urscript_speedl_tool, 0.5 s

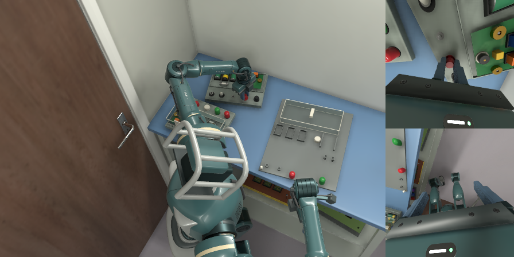R 164 1375 503, 0 100 0, 15 0 -99, 110. L 12 1579 1172, 0 100 0, 73 0 68, 19. Base. Camera 2477, -13 84 53, 99 15 0

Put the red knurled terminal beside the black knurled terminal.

speedl(in_tool([0.000, 0.000, 0.000, 0.00, 0.00, 0.00]), a=5) # right
rq_move(0) # right
speedl(in_tool([0.000, 0.002, 0.000, 0.00, 0.00, 2.00]), a=5) # left
rq_move(254) # left
set_base([0.000, 0.000, 0.000])
